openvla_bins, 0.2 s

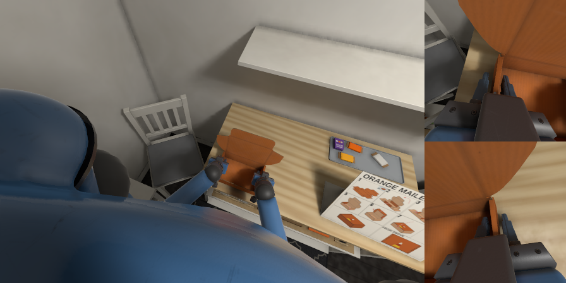R 259 176 892, 23 -13 96, 93 31 -18, 30. L 50 106 930, 22 -13 97, 93 31 -17, 30. Base. Camera 900, 0 -49 -87

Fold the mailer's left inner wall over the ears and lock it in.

129 129 130 128 129 129 18 132 130 130 128 130 127 92 128 128 128
